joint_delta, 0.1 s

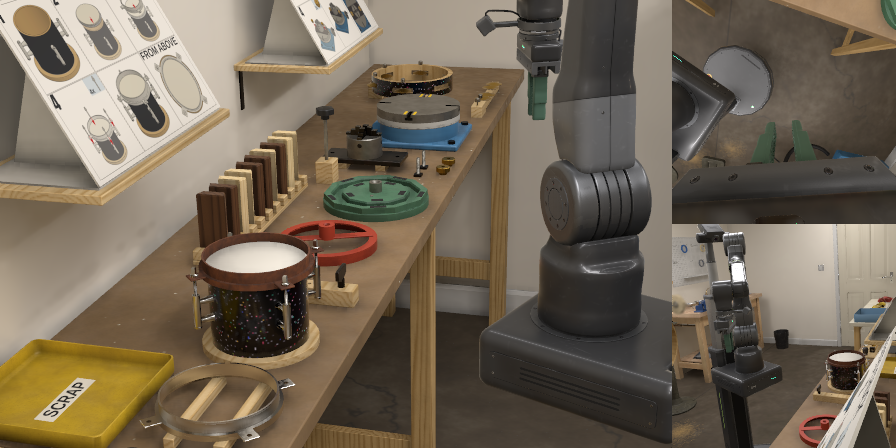R joints 35 7 103 0 70 -78, 289 -242 1127, 0 -1 -100, 68 -73 0, 20. Torso joints 509. Base. Camera -594 1350 1618, 60 -72 -36, -78 -63 -3

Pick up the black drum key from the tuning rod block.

R415499524506478488500 B500500500
